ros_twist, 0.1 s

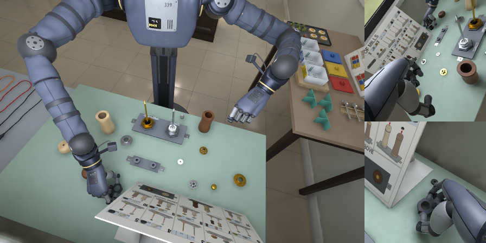R 693 -137 7, -1 41 -91, 100 2 0, 16, tips 17 24 107, 17 67 108, 6 43 66, -10 40 59, -21 41 53. L 472 298 192, -1 0 -100, -64 77 0, 30, tips 15 -16 107, 16 -77 108, 6 -44 74, -10 -40 66, -21 -39 59. Base. Camera 847 41 711, -55 8 -83, 1 100 9

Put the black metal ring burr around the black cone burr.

right_twist: {linear: {x: -0.069, y: 0.019, z: 0.100}, angular: {x: 0.00, y: 0.00, z: 0.44}}
right_gripper: {position: 0.001}
right_thumb: {thumb_x: 0.000, thumb_y: 0.000, thumb_z: 0.000}
right_index: {index_x: 0.000, index_y: 0.000, index_z: 0.000}
right_middle: {middle_x: 0.000, middle_y: 0.000, middle_z: 0.000}
right_ring: {ring_x: 0.001, ring_y: 0.008, ring_z: -0.014}
right_little: {little_x: -0.003, little_y: 0.009, little_z: -0.015}
left_twist: {linear: {x: 0.000, y: 0.000, z: 0.000}, angular: {x: 0.00, y: 0.00, z: 0.00}}
left_gripper: {position: 0.030}
left_thumb: {thumb_x: 0.000, thumb_y: 0.000, thumb_z: 0.000}
left_index: {index_x: 0.000, index_y: 0.000, index_z: 0.000}
left_middle: {middle_x: 0.000, middle_y: 0.000, middle_z: 0.000}
left_ring: {ring_x: 0.000, ring_y: 0.000, ring_z: 0.000}
left_little: {little_x: 0.000, little_y: 0.000, little_z: 0.000}
cmd_vel: {linear: {x: 0.000, y: 0.000}, angular: {z: 0.00}}
